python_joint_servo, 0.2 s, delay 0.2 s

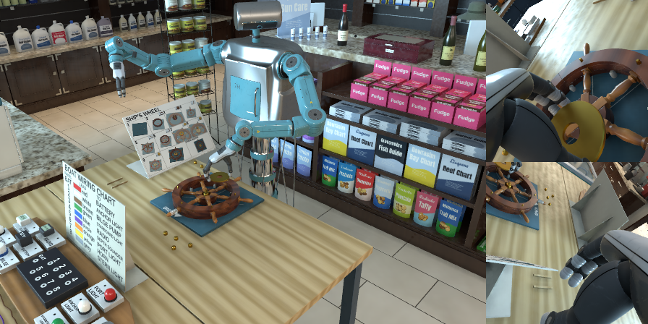R joints 71 46 -25 67 80 -100 -43, 538 -380 353, -1 0 -100, 58 81 -1, 45, tips 15 17 125, 21 77 125, 4 77 125. L joints 47 50 -56 101 54 -55 13, 503 222 118, 0 0 -100, -86 52 0, 74, tips 16 -4 125, 22 -93 126, 4 -92 125. Torso joints 426. Base. Camera 1521 1383 991, -62 -63 -47, -70 72 -3
right.servo_j([1.235, 0.798, -0.436, 1.166, 1.400, -1.746, -0.757])
right.gripper.move(0.045)
right.move_thumb(0.015, 0.017, 0.125)
right.move_index(0.021, 0.077, 0.125)
right.move_middle(0.004, 0.077, 0.125)
left.servo_j([0.812, 0.869, -0.978, 1.758, 0.939, -0.955, 0.232])
left.gripper.move(0.074)
left.move_thumb(0.016, -0.004, 0.125)
left.move_index(0.022, -0.093, 0.126)
left.move_middle(0.004, -0.092, 0.125)
torso.move(0.426)
base.move(0.000, 0.000, 0.000)

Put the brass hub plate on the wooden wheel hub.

right.servo_j([1.234, 0.799, -0.435, 1.169, 1.401, -1.746, -0.756])
left.servo_j([0.879, 0.658, -1.010, 1.468, 0.925, -0.916, 0.131])
left.gripper.move(0.059)
left.move_thumb(0.016, -0.021, 0.125)
left.move_index(0.021, -0.082, 0.127)
left.move_middle(0.004, -0.086, 0.125)
